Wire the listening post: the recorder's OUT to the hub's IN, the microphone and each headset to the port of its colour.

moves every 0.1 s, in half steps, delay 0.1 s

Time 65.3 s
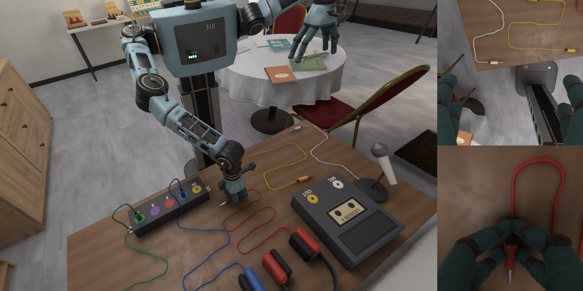C543 R503663353503600502554500416000t519498631i519507632m481512631r481488630e443576391 L571568422500600500407500464112t519566631i519434631m481434631r481566631e592528494

R498432503
R498422503
R498426503
R496448502
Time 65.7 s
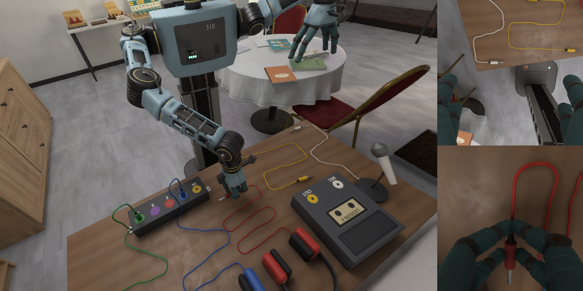C543 R503652353503600502554500416000t519498631i519507632m481512631r481488630e439569388 L571568422500600500407500464112t519566631i519434631m481434631r481566631e592528494

hold
hold
hold
hold
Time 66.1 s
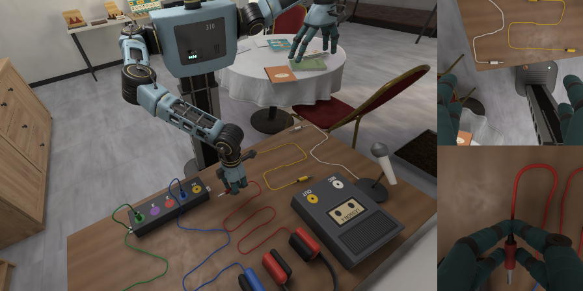C543 R502649353503600502554500416000t519498631i519507632m481512631r481488630e438567388 L571568422500600500407500464112t519566631i519434631m481434631r481566631e592528494

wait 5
R504498500499504490500
R513498501501506479500
R525496502501510465500
R534494506501514453500
